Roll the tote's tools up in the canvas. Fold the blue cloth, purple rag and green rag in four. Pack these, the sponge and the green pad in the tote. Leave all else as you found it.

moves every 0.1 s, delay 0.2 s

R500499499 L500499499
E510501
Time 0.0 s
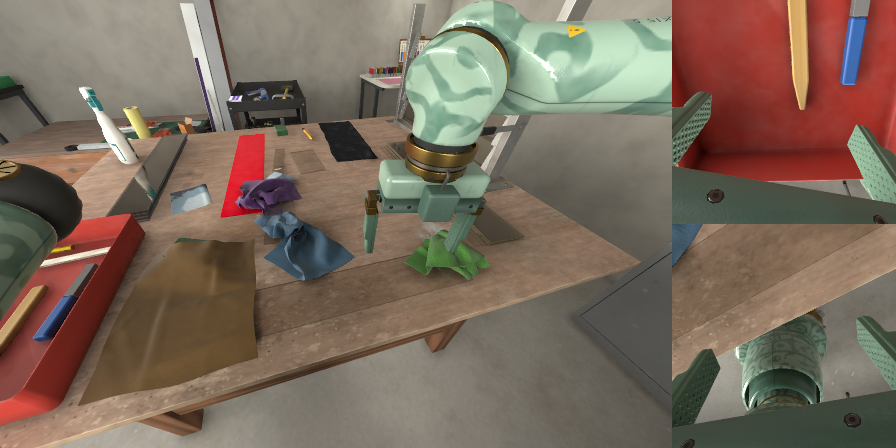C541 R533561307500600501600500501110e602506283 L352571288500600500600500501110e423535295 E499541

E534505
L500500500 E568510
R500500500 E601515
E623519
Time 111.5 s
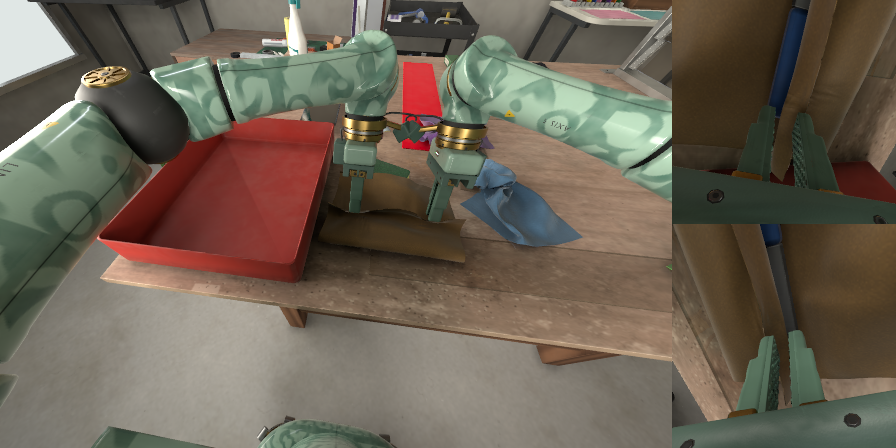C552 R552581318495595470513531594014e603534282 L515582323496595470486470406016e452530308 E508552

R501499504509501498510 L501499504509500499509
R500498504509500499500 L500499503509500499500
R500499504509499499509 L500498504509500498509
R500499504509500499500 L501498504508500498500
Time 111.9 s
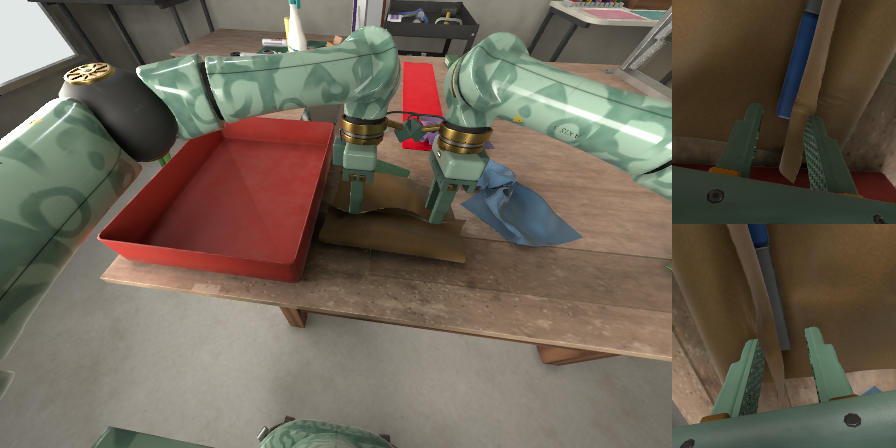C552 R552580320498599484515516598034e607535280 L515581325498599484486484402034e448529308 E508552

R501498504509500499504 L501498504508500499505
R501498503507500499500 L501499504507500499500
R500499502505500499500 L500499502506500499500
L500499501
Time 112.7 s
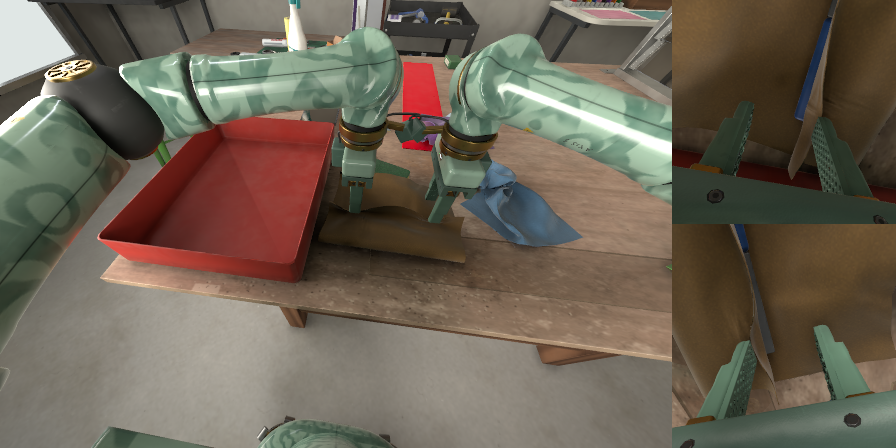C552 R552580322500600500514500599047e609536278 L515581328500600500486500401048e446529308 E508552

hold
hold
hold
hold
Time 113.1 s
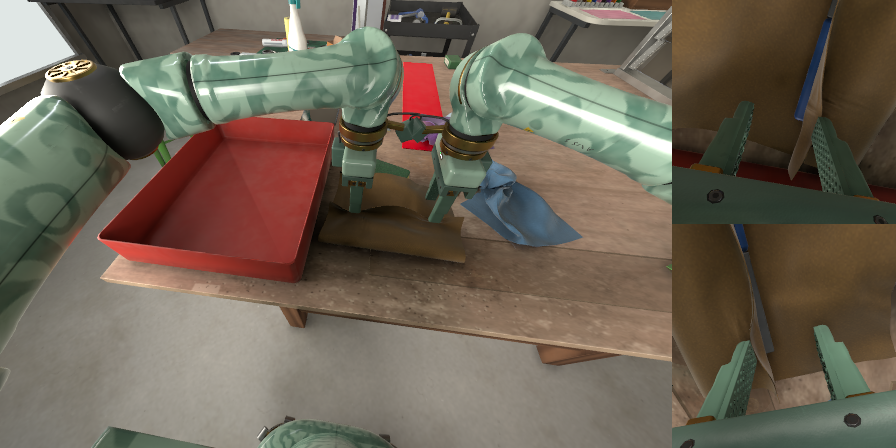C552 R552580322500600500514500599047e609536278 L515581328500600500486500401048e446529308 E508552

hold
hold
hold
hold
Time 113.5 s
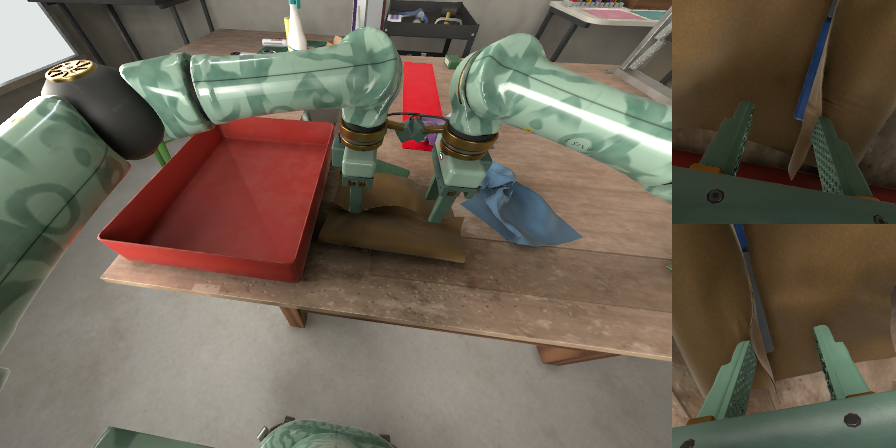C552 R552580322500600500514500599047e609536278 L515581328500600500486500401048e446529308 E508552

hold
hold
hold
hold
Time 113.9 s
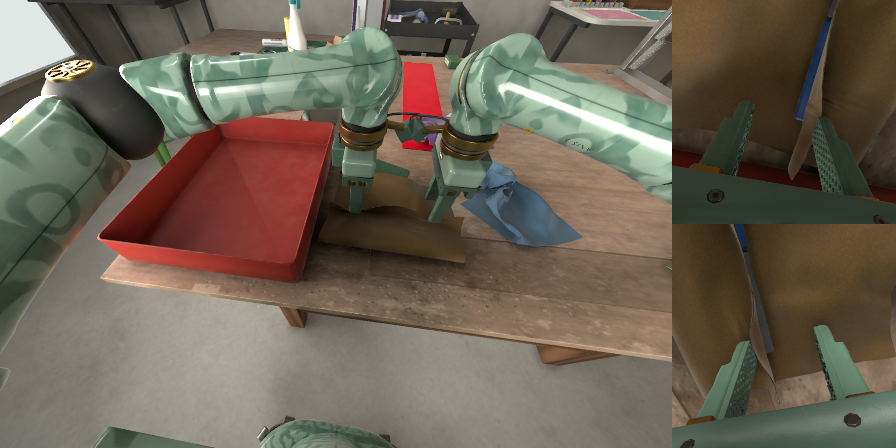C552 R552580322500600500514500599047e609536278 L515581328500600500486500401048e446529308 E508552

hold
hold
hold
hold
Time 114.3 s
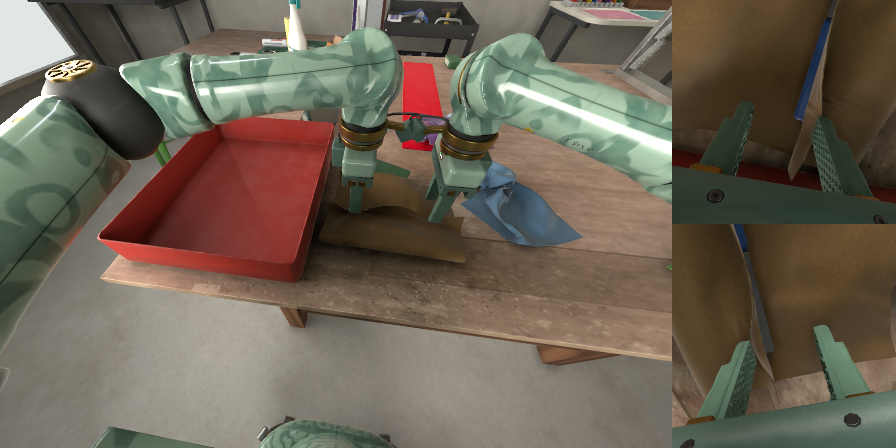C552 R552580322500600500514500599047e609536278 L515581328500600500486500401048e446529308 E508552

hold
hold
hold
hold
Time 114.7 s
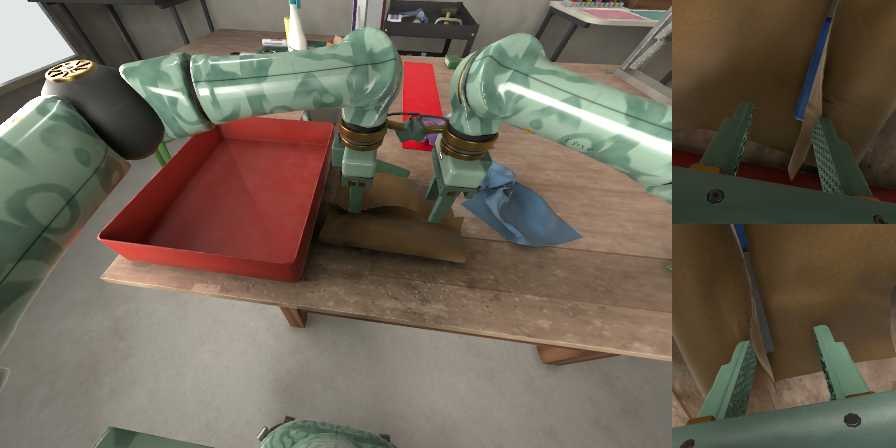C552 R552580322500600500514500599047e609536278 L515581328500600500486500401048e446529308 E508552

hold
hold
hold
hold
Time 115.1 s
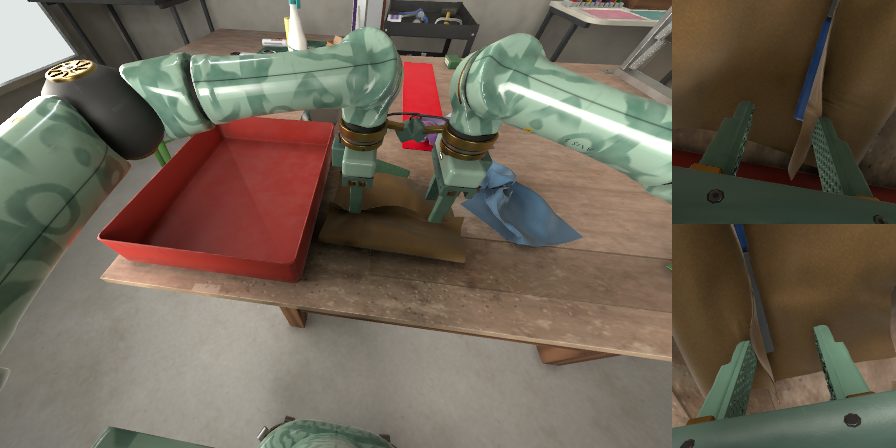C552 R552580322500600500514500599047e609536278 L515581328500600500486500401048e446529308 E508552

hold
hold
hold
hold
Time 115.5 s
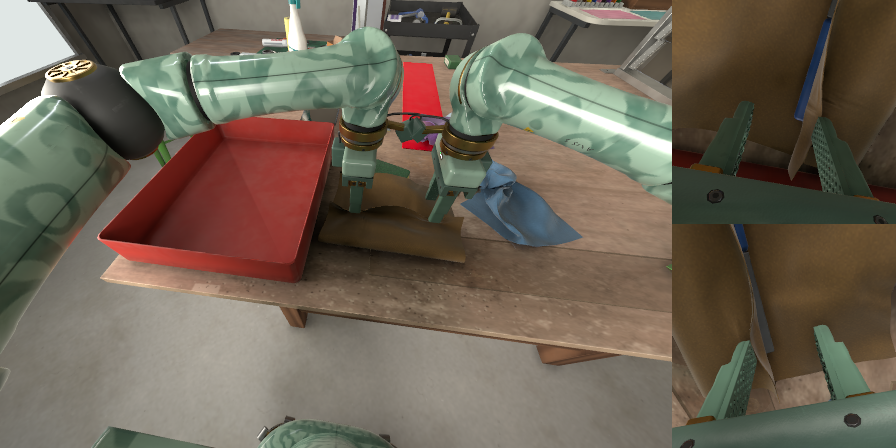C552 R552580322500600500514500599047e609536278 L515581328500600500486500401048e446529308 E508552

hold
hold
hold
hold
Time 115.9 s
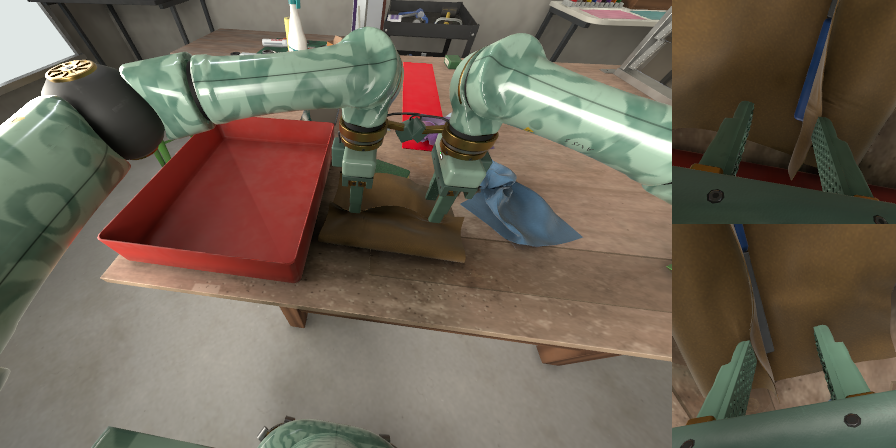C552 R552580322500600500514500599047e609536278 L515581328500600500486500401048e446529308 E508552

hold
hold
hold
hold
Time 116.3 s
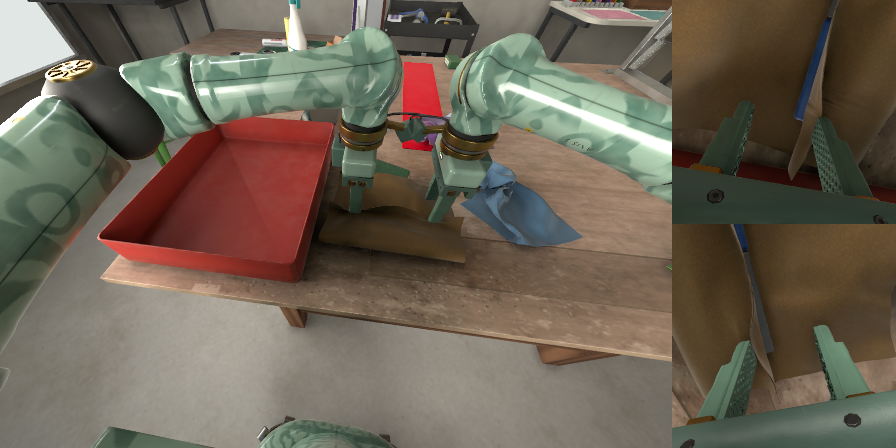C552 R552580322500600500514500599047e609536278 L515581328500600500486500401048e446529308 E508552

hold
R500499498500500500503 L499499498500500500503
R499498496500500500507 L499498496500500500506
R499496494 L499496494
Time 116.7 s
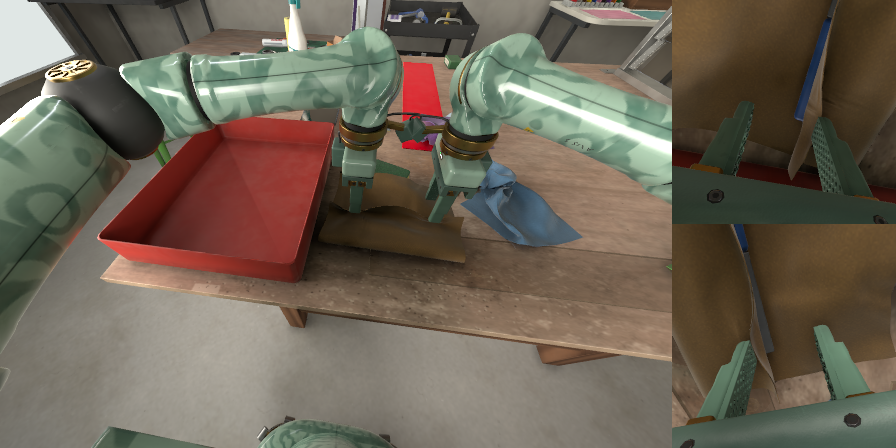C552 R552580322500600500514500599047e609536278 L515581327500600500486500401048e445529308 E508552

R499495493500500500504 L499495492500501500505
R499495492 L499495492
R499495492500500500504 L499496492500500500504
R499495492 L498496492
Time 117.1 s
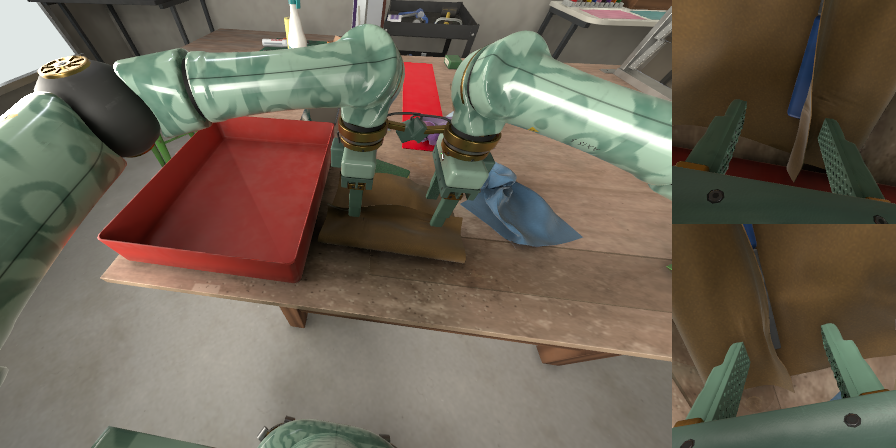C552 R552579320500600500514500599058e610535278 L515580325500600500486500401059e445528308 E508552

R499496492 L498495492
R499497493 L499496493
R499497495 L500497495
L500498497
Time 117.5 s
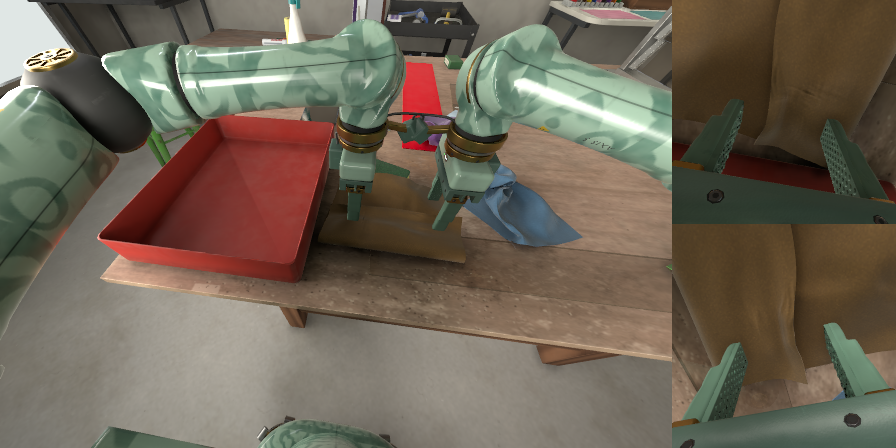C552 R552577317500600500514500599062e611534277 L514578322500600500486500401063e443526308 E508552

R500499499500500500503 L500499498500500501503
R500499499 Le501504500
hold
hold
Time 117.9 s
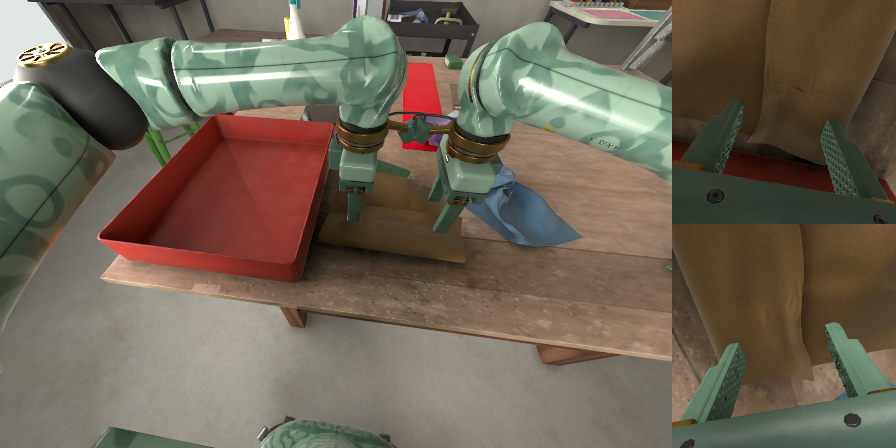C552 R552577316500600500514500599065e611533277 L514577321500600500486500401066e444525308 E508552

hold
R498500497500500500506 L500499498500500500506
R497500495501500500519 L501499495500500500519
R496500493 L501499492
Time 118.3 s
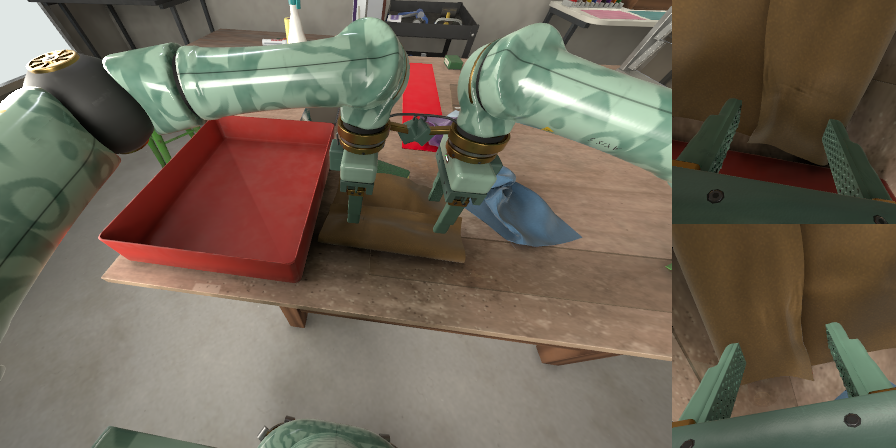C552 R552577316500600500514500599065e611533277 L514578321500600500486500401066e444527308 E508552

R495500491500500500514 L502500490500500499513
R494500490 L502500489
R494500490500499500511 L502500489500500500512
R495501490 L503501490
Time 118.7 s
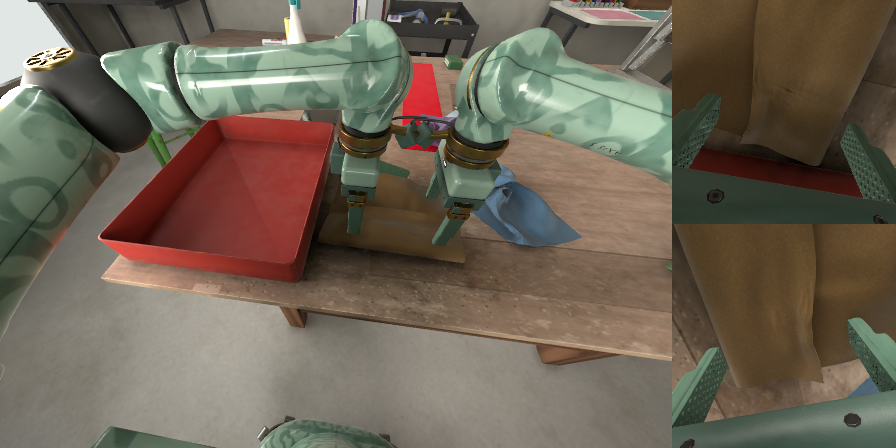C552 R550577314500600500515500599098e611533277 L515578319500600500486500401098e444526308 E508552

R495503491 L503503490
R497507494 L501507494
R498509497e499510501 L500509497
R500510499 L500510499
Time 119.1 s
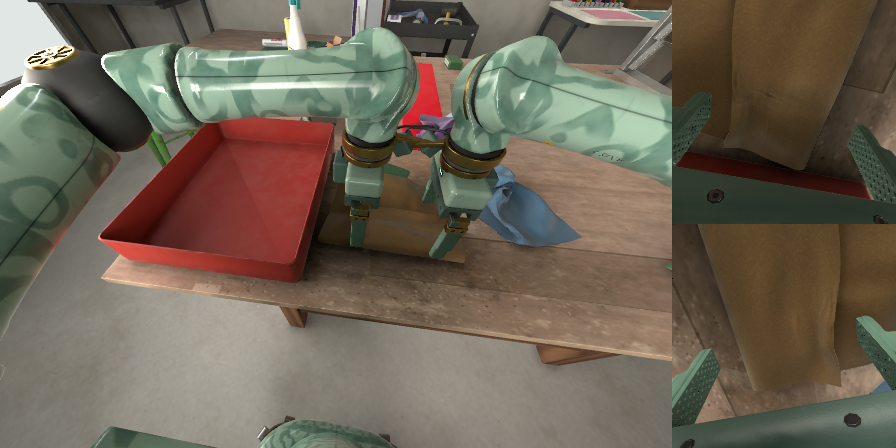C552 R547578310500600500514500599109e611534277 L516579314500600500486500401110e444526308 E508552

R500511500 L500510499
R500511500 L500511499
R499510499 L500511499
R500508499 L500508500
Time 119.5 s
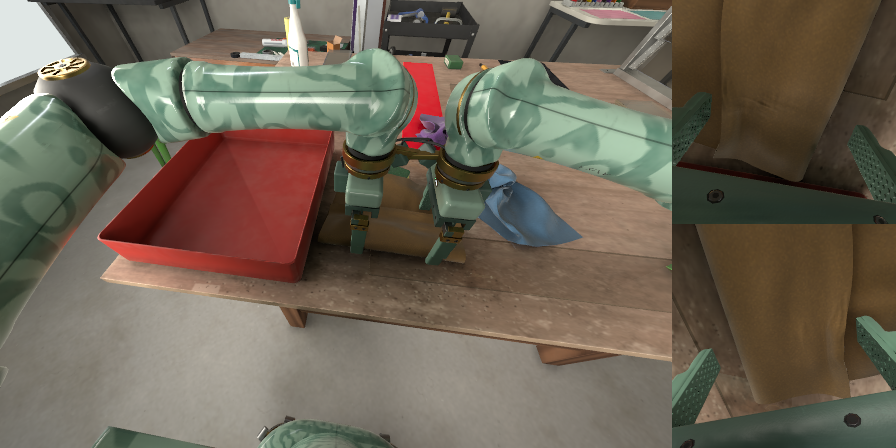C552 R547582309500600500514500599109e611537276 L516583314500600500486500401110e444529308 E508552

R500506499 L500506500
hold
hold
hold
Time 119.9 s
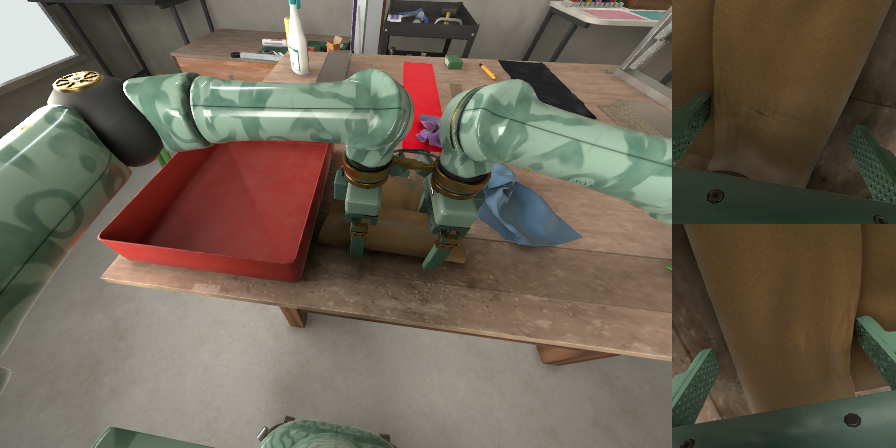C552 R547586309500600500514500599109e611540276 L516587314500600500486500401110e444531309 E508552

R500499498500500500496 L500499498500500499496
R499500497 L499499497
R499500497500500500495 L499500496500500500495
R499499496500500500495 L499500496
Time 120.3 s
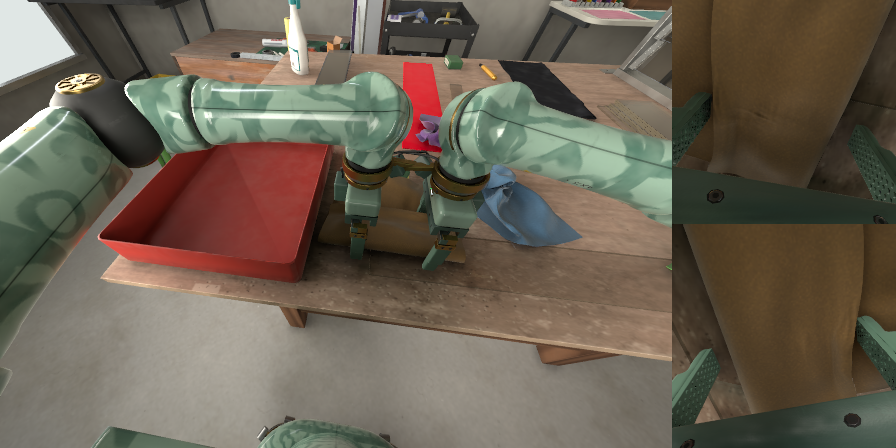C552 R547586309500600500514500599105e611540276 L516587314501600500486500401106e444532309 E508552

R500499496 L500500496500501500496
R500499496500501500495 L499499496
R500499496 L499499496500500500496
R499499496500500500495 L499499496
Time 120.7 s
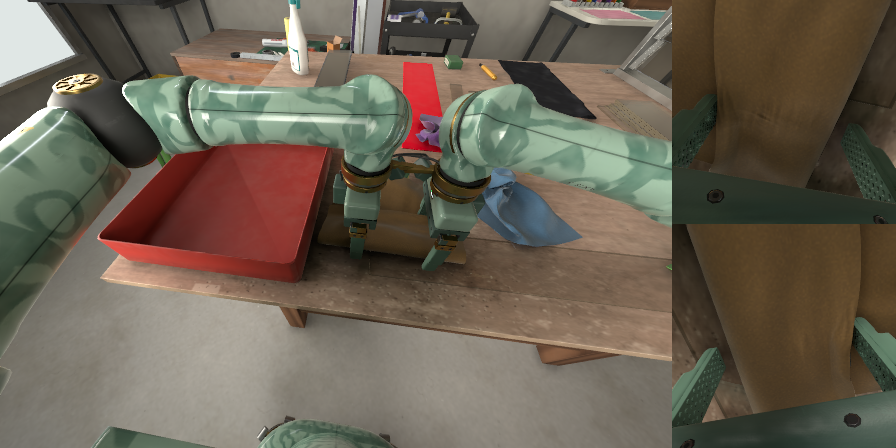C552 R547586308500600500514500599100e612540276 L516587312500600500486500401098e444532309 E508552

R499500496 L500499496500500500496
R499500496500500500494 L500500496
R500500496 L500500496500500500495
R500499497500500500496 L499500496
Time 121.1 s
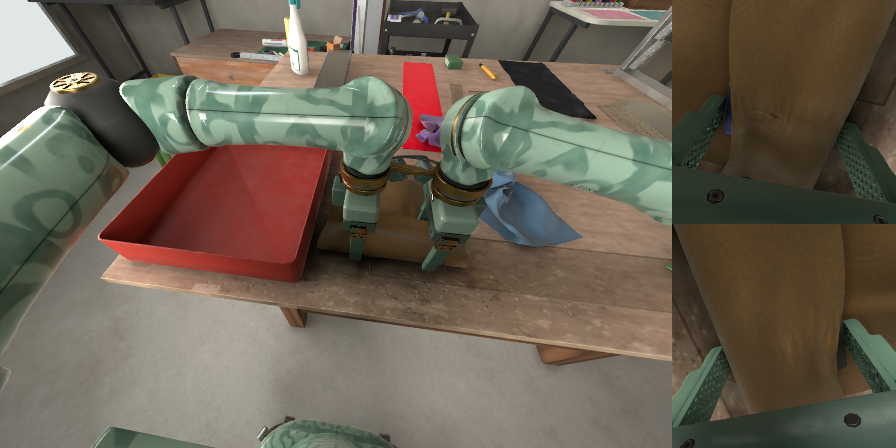C552 R547586306500600500514500599090e612539276 L516587311500600500485500401090e443531309 E508552

R500499497 L499499496500500500496
R499499496500500499496 L499499496
R499499496 L500499496500500500496
R499499496500500500496 L500500497
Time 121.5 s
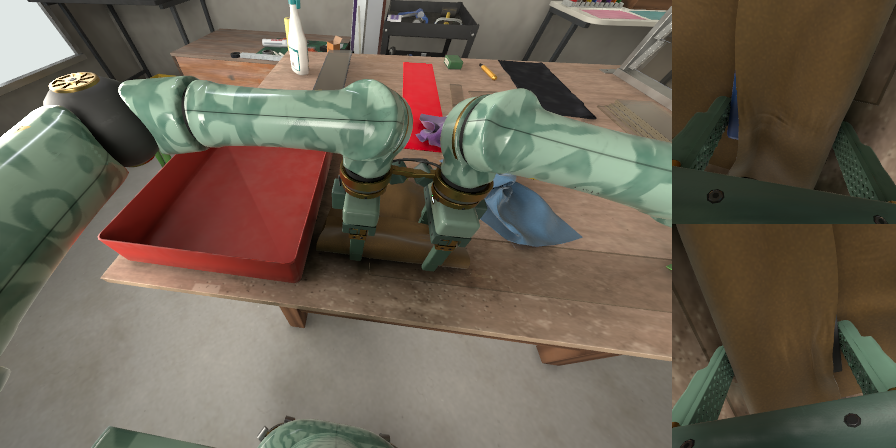C552 R547586305500600500514500599080e612539276 L515587310500600500485500401081e443531309 E508552

R500500497 L500500497500500500496
R500500497500500500496 L499500496
R500499496 L499499496500500500496
R499499496500500500495 L499499496
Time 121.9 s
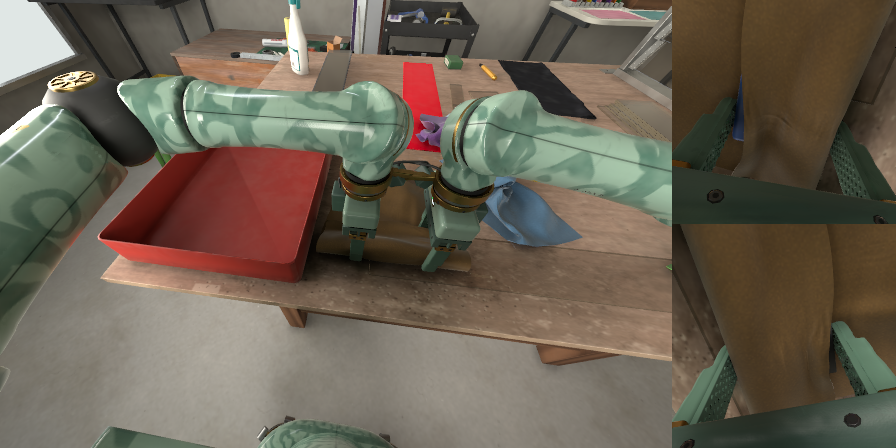C552 R547586304500600500514500599073e613539276 L515587309500600500485500401073e443531309 E508552

R499500496 L500499496500500500495
R499500496500500500495 L499500495
R500499495 L499500495500500500495
R500499496500500500495 L499499496
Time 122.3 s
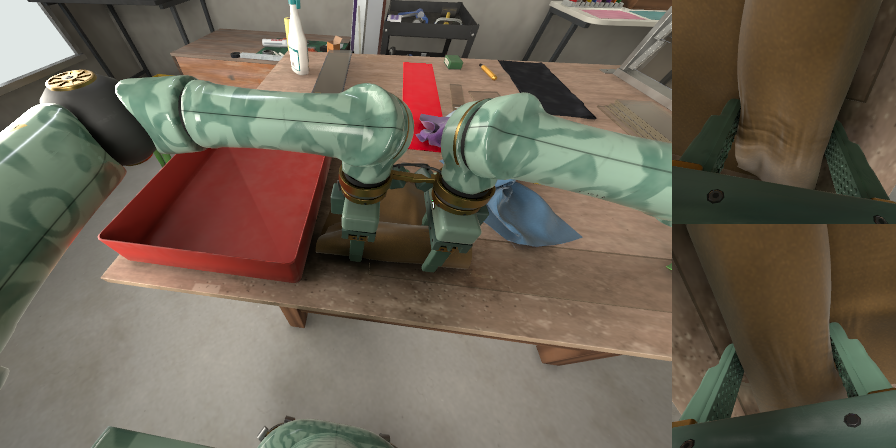C552 R546586303500600500514500599065e613539275 L515587307500600500486500401064e443531309 E508552

R500499496 L500499497500500500496
R499500496500500500496 L500499497
R499499496 L499500496500500500496
R499499497 L499499496
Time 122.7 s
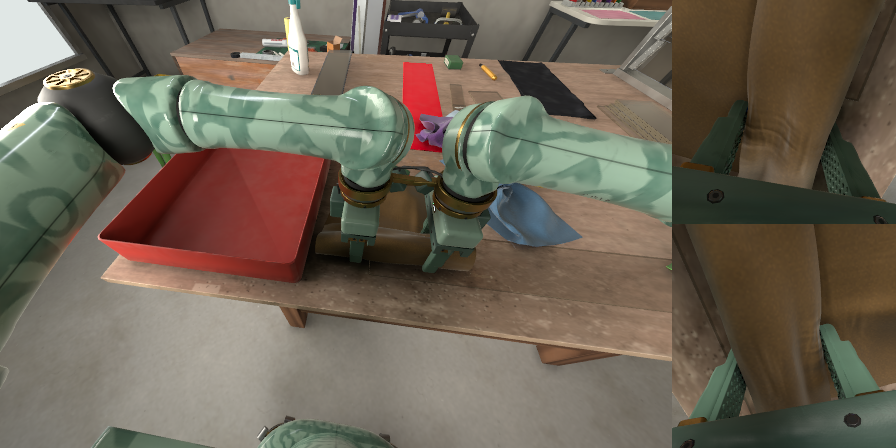C552 R546586301500600500514500599051e613538275 L515587305500600500486500401055e443530309 E508552

hold
hold
hold
hold
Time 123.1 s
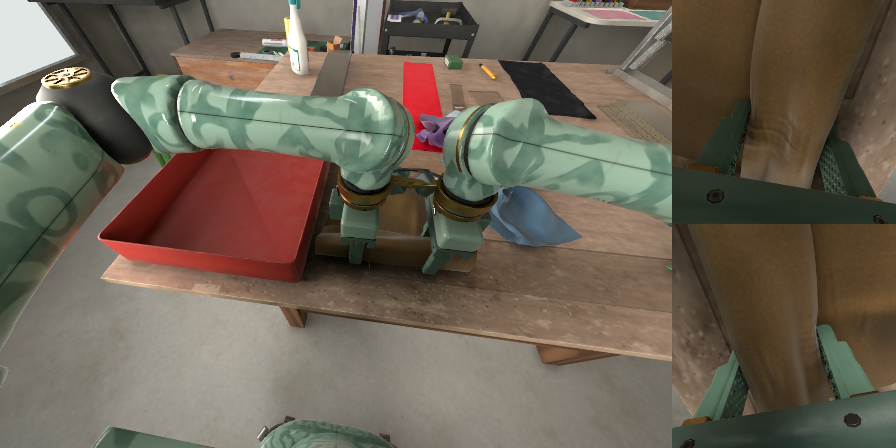C552 R546586300500600500514500599051e613538275 L515587305500600500486500401051e443530309 E508552

R500500498500500500497 L500500499500500500497
R500500497500500500496 L500500498500500500495
L500500497
R499499498500500500497
R499499497 L500500498
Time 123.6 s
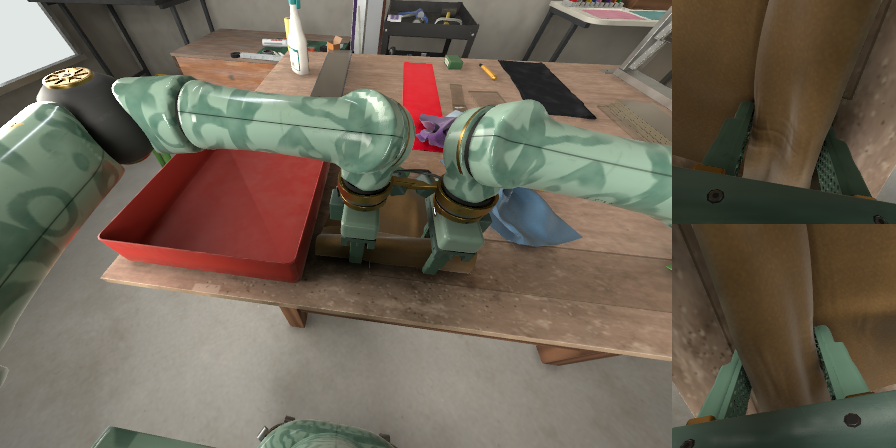C552 R546587300500600500514500599047e614538275 L515587304500600500486500401046e443530309 E508552

L500500498501500500497
R500499497 L500500497
L500499497
hold
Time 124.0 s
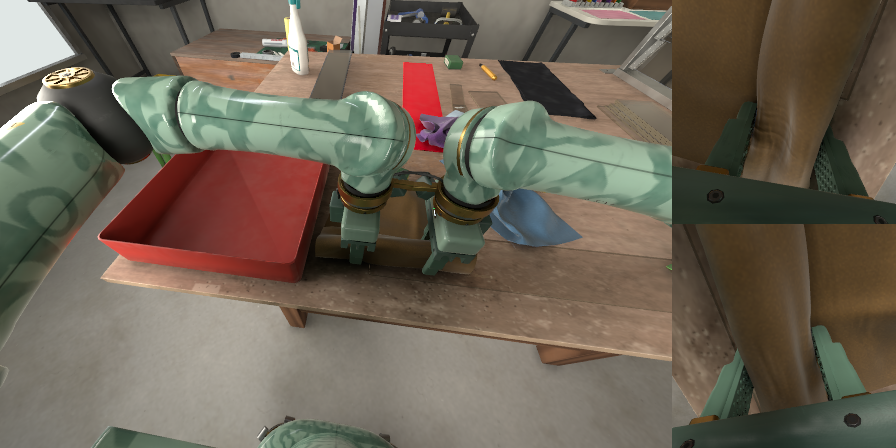C552 R546586299500600500515500599044e614538275 L515587304500600501485501401044e443530309 E508552

R500500499
hold
hold
hold
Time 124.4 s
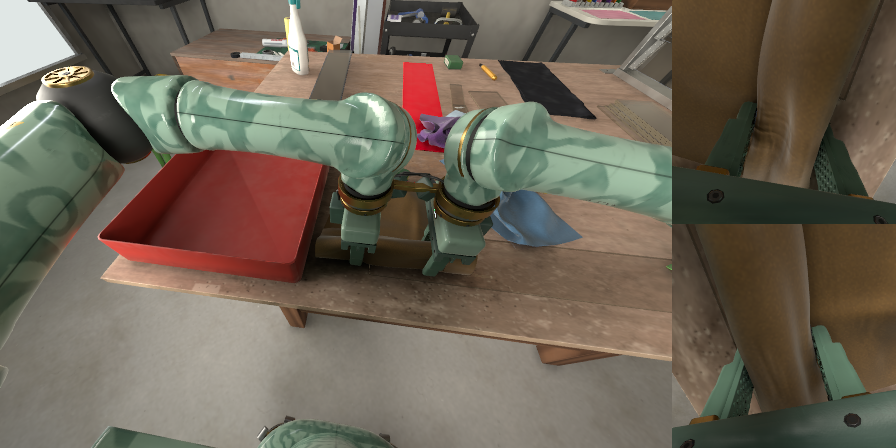C552 R546587299500600500514500599044e614538275 L515587303500600501486501401043e443530309 E508552

hold
hold
hold
hold
hold
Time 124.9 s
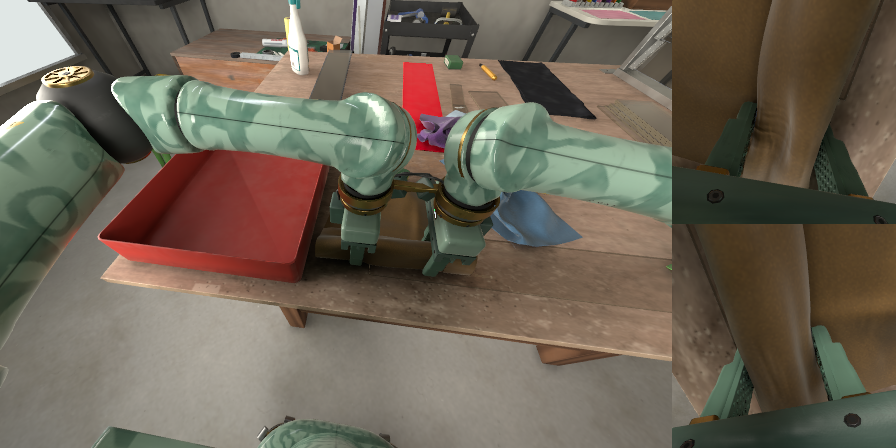C552 R546587299500600500514500599044e614538275 L515587303500600501486501401043e443530309 E508552

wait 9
R500496501500499501512 L499496501499500500513
R500491503 L499492503
R501485503500500500500 L499485504
R501480502 L499480502
R501478501 L500478501
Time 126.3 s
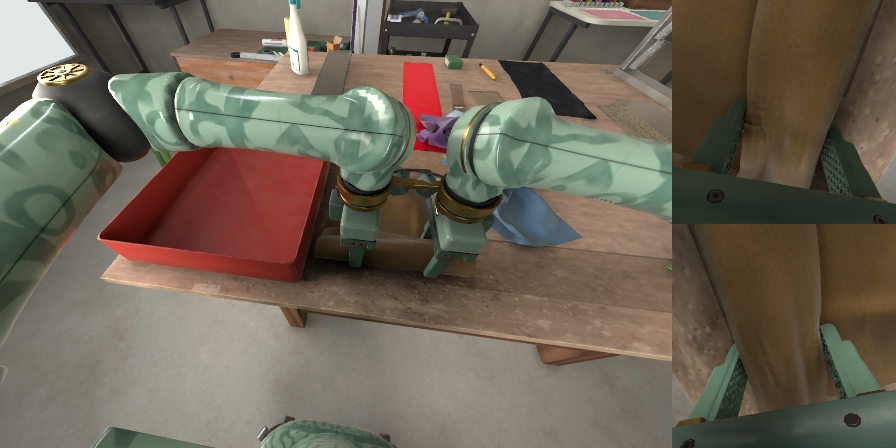C552 R546585299499600500514500599056e614537274 L515586304500600500485500401056e443529308 E508552

R501478501 L500478501
R502479503 L499479504
R503481507500500500497e499491500 L498481508500500501497
R505487513500500500497 L498487513500500501497
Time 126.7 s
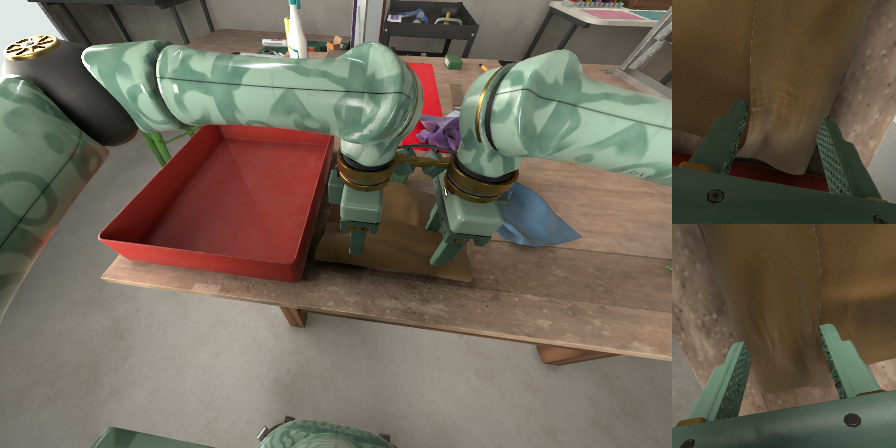C552 R546577300500600500514500599056e614531275 L515577305501600500486500401056e442523308 E508552

R508494517 L498493518
R509498520 L497497521
R509499520500500500495 L497498522500499500495
R508498520 L497499522
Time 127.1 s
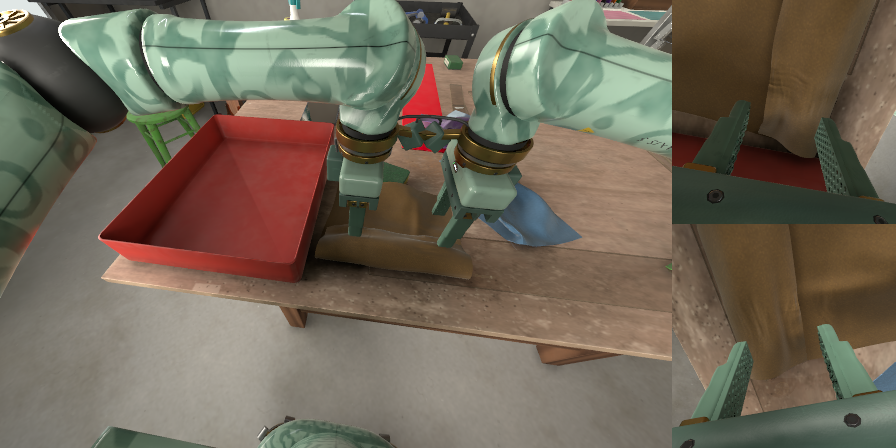C552 R549571305499600500514500599053e613528275 L514572310500600499485499401053e442520307 E508552

R508498520 L497499522501500500500
R508499520 L497499521
R508499520501500500495 L497499521501500500495
R509499520 L498499521e502507501
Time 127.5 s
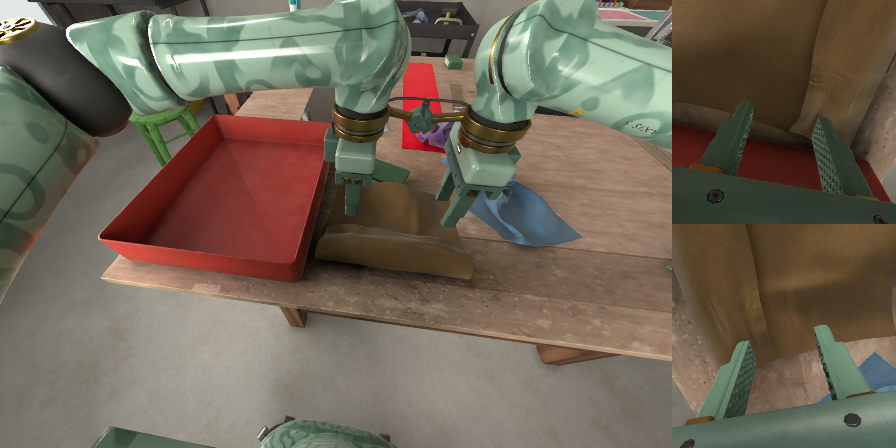C552 R553571315499600499514501599048e612529276 L512572320500600499486499401048e442521308 E508552

R509499520501500499497 L498499521500500500497
R508499520 L497499521
R508498520500500500497 L497498521500500500497
R508498519 L498498522
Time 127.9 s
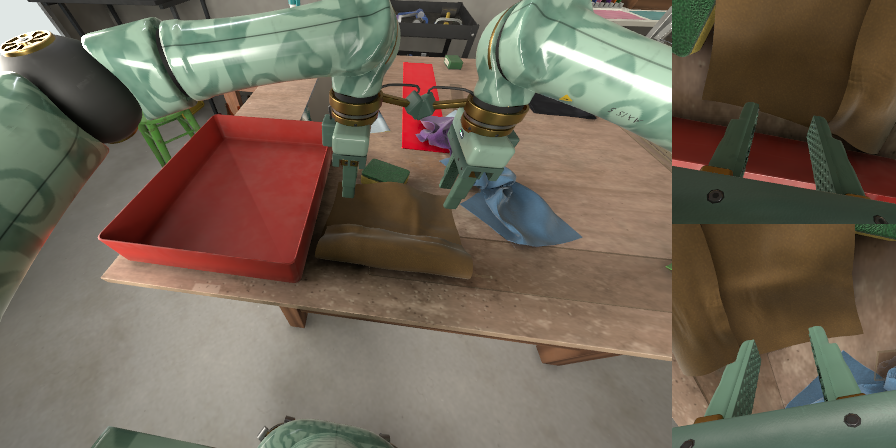C552 R556570323500600500514500599040e610530277 L511571330500600499486499401040e443524308 E508552

R508499519 L498499521
R507499516 L498499517
R505499511 L498499512
R503499505
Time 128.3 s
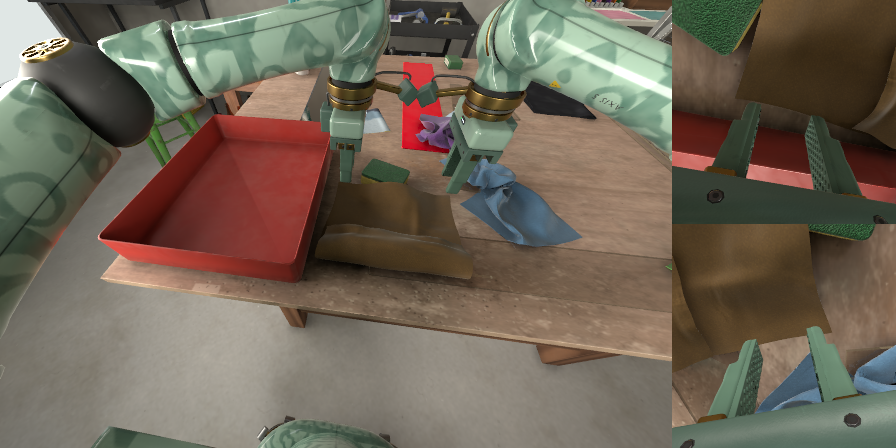C552 R559570330499600499514501599037e608531279 L510571338500600499486499401037e446524308 E508552

hold
hold
hold
R500503500 L500503500
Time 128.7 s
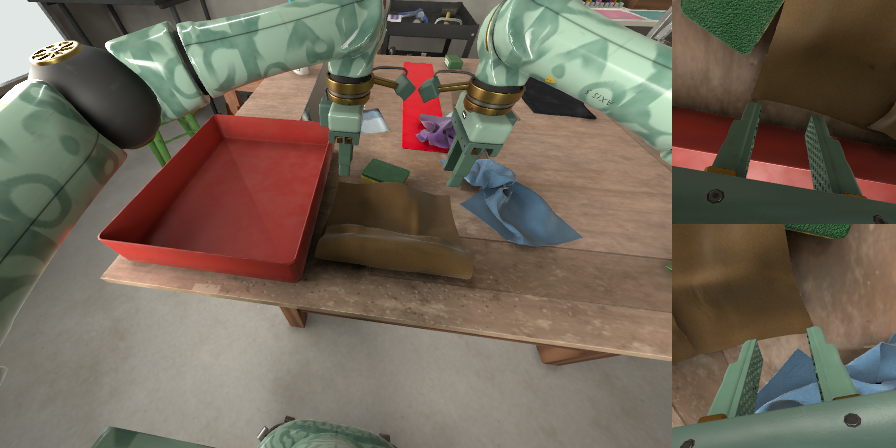C552 R561570334500600500513501599037e607531280 L510571341500600499486499401037e447525308 E508552

R500508500501500500497 L500508500501500500497
R500515500e501514500 L501515500
R500519499e501517500 L501518500
R500521499500501500500e500516500 L501520500
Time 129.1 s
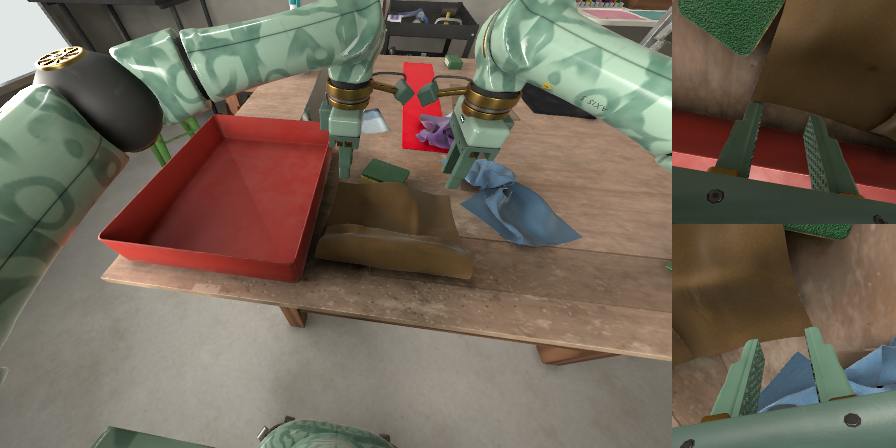C552 R561573334500600500514500599034e607532280 L510574341500600500486500401034e447526308 E508552

R500520499e501515499 L500521501
R500520499 L500521501
R500520500 L501520500500500499500
R500516500 L501516500
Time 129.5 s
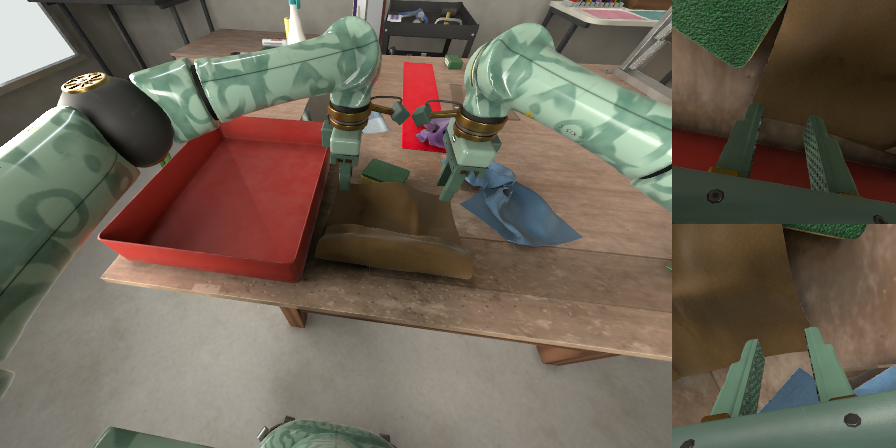C552 R561581334500600500515500599034e607539279 L510582341499600500486500401034e447531309 E508552

R499512499501500499500 L500511500
R499506499 L500505499501500500500
L500501499
R500499499500500500497
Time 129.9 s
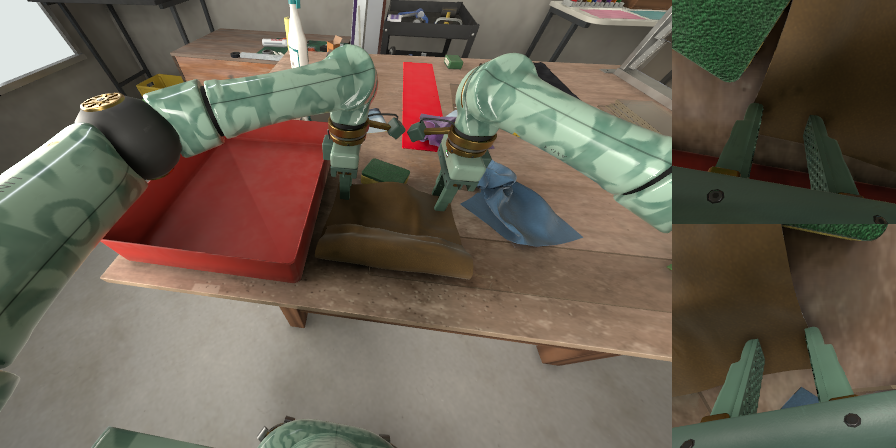C552 R561588334500600501514499599034e607543279 L511589342500600500486500401034e446536309 E508552

hold
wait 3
R500500500 L500500499
R500501500500500500503 L500501499
R500502499 L500502500
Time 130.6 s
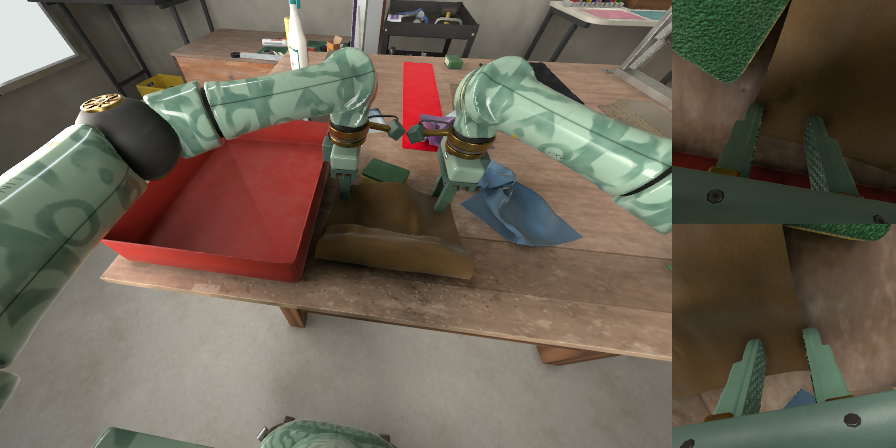C552 R561588334501600501515499599031e607544279 L511589342500600501486501401034e446536309 E508552

R500502499500500500497 L500503500
R500503499 L500503499
L500504499500500500497
L500503500500500500496
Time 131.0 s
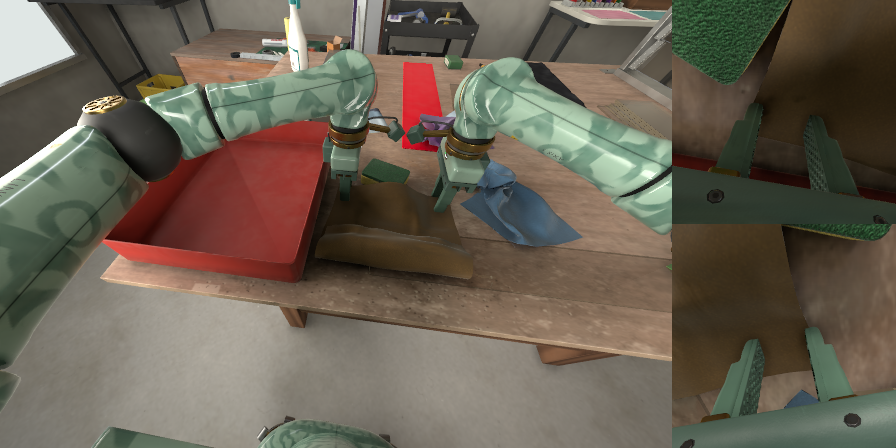C552 R561588334501600501515499599031e607544279 L511589342500600501486501401034e446537309 E508552

hold
L500503501500500500503
R500502500500500500503
R500502499500500500493 L500503499500500500490
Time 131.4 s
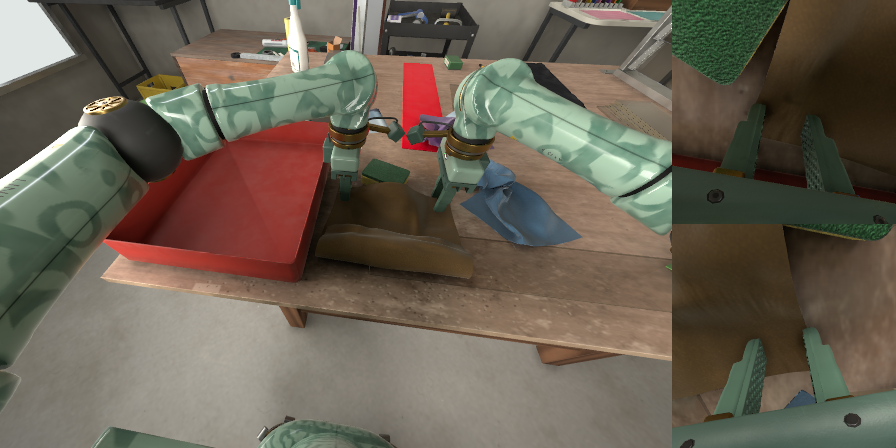C552 R561588334500600501514499599031e607544279 L511589342500600500486500401032e447537309 E508552

R500503498500500500490 L499503497501500500490
R499503496500500500490 L499503496501500500490
R499502495500500500494 L499502496500500500496
R499503495500500500490 L499502496500500500490
